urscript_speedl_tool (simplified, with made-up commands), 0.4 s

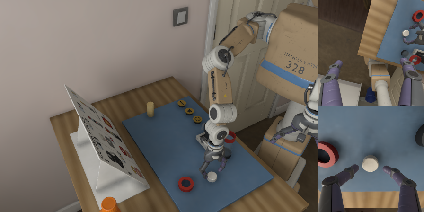R 208 924 645, 5 100 -9, 89 0 45, 54, tips 0 -36 146, 0 35 146. L 418 650 527, 0 100 0, -76 0 65, 126, tips 0 75 146, 0 -74 147. Base. Camera 978, -1 65 76, 100 2 0

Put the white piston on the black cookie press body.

right: speedl(in_tool([0.003, 0.000, 0.039, 0.00, 0.00, 0.00]), a=5)
right: rq_move(145)
right: set_thumb([0.000, 0.000, 0.000])
right: set_index([0.000, 0.000, 0.000])
left: speedl(in_tool([0.000, 0.000, 0.000, 0.00, 0.00, 0.00]), a=5)
left: rq_move(0)
left: set_thumb([0.000, 0.000, 0.000])
left: set_index([0.000, 0.000, 0.000])
set_base([0.000, 0.000, 0.000])
